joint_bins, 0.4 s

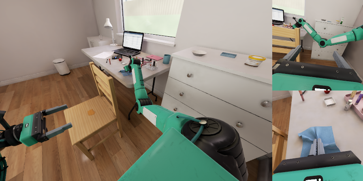R joints 55 14 22 65 8 -74 156, 845 -533 758, 76 -6 -65, -7 -100 1, 2. L joints 30 20 -18 117 -81 70 -39, 496 22 852, -3 -100 -8, -100 3 -2, 110. Torso joints 374. Camera 120 -56 1178, 60 -50 -62, -64 -77 0

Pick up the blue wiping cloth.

148 130 118 135 127 100 114 1 128 128 128 128 128 128 128 255 128
